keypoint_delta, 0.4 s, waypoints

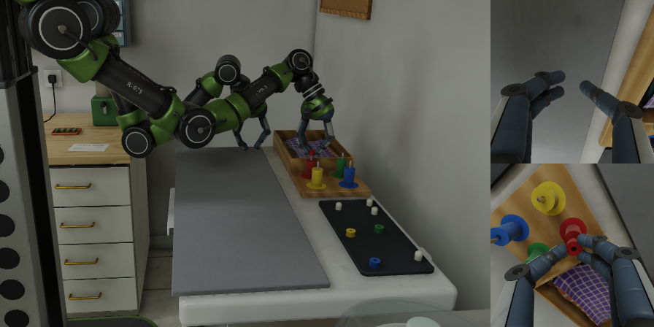R 199 411 1279, -4 100 -4, -92 -2 39, 11, tips 0 -14 145, 12 15 147, -12 12 146. L 26 433 1380, 0 100 0, 99 0 13, 19, tips 0 18 145, 12 -17 146, -12 -17 146. Base. Camera 513, 1 34 94, 100 -2 0

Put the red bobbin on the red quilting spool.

R500516500490499504510500495t500507497i500492497m500494498 L500500500505500500496500499t500500500i500500500m500500500 B500500500
